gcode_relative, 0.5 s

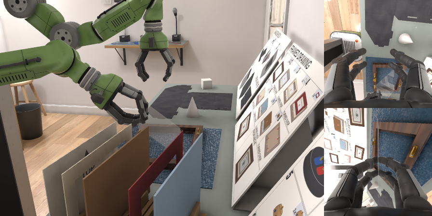R 467 2 103, 75 20 -63, -61 -16 -78, 0, tips 18 -5 146, 18 6 146, -18 6 145, -18 -5 145. L 428 262 147, 0 0 -100, 100 8 0, 54, tips 18 35 146, 18 -35 147, -18 -35 146, -18 35 146. Base. Camera 725 -710 383, -26 91 -33, 96 26 -4

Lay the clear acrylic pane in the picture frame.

T1 G91 G1 X21.7 Y18.7 Z2.3 A-1.0 B3.2 C-9.1 S0.0
T1 M100 (thumb) 0.0 -31.5 20.5
T1 M100 (index) 0.0 41.9 32.2
T1 M100 (middle) 0.0 42.6 31.7
T1 M100 (ring) 0.0 -42.1 32.0
T2 G91 G1 X0.1 Y0.3 Z-0.1 A0.0 B0.0 C0.0 S53.8
